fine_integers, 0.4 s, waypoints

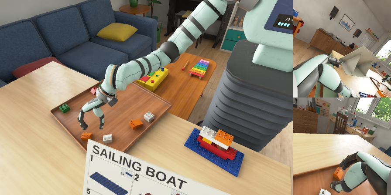R 575 -476 82, 33 21 -92, 50 -87 -1, 44, tips 13 11 104, 18 67 105, 4 67 105. L 362 278 153, 10 -98 -16, -99 -11 5, 81, tips 13 10 103, 18 -89 104, 3 -89 105. Base. Camera 754 -138 549, -61 -38 -70, -53 85 0
57492,-47578,8178,-28692,-7652,-5797,4361,1317,1112,10409,1766,6747,10533,359,6719,10522,36173,27821,15280,14288,-12279,11689,8060,1270,1026,10333,1783,-8897,10428,340,-8946,10526,0,0,0

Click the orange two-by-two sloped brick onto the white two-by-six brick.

59281,-51285,5593,-29212,-6701,-5881,4330,1324,1104,10406,1815,6763,10532,360,6708,10520,36155,27829,15275,14279,-12289,11699,8060,1268,1025,10334,1784,-8896,10429,340,-8945,10527,2,-12,2
